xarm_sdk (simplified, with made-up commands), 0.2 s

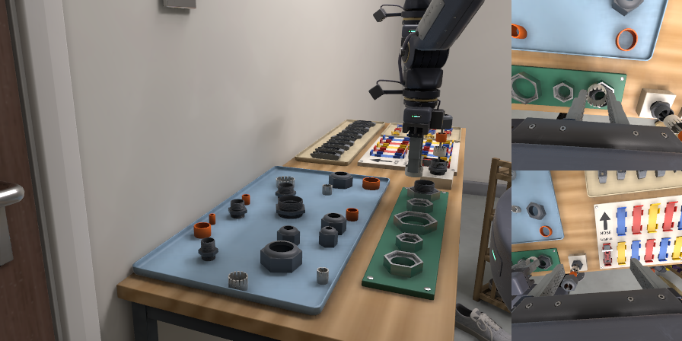R 371 -404 1056, 1 0 -100, 0 -100 0, 110. L 326 -178 902, 0 0 -100, 0 -100 0, 34. Base. Camera 240 806 1164, 39 -88 -28, -91 -41 -1
right.set_servo_cartesian([371.4, -404.2, 1055.6, 180.0, -0.4, 0.0])
right.set_gripper_position(850)
left.set_servo_cartesian([326.0, -177.5, 902.2, 180.0, -0.1, 0.1])
left.set_gripper_position(259)
base.move(0.0, 0.0, 0.0)

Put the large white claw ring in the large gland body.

right.set_servo_cartesian([371.5, -403.9, 1055.6, 180.0, -0.4, 0.0])
left.set_servo_cartesian([313.3, -186.9, 897.5, 179.8, 0.0, 0.1])
left.set_gripper_position(223)
base.move(0.1, -0.1, 0.0)
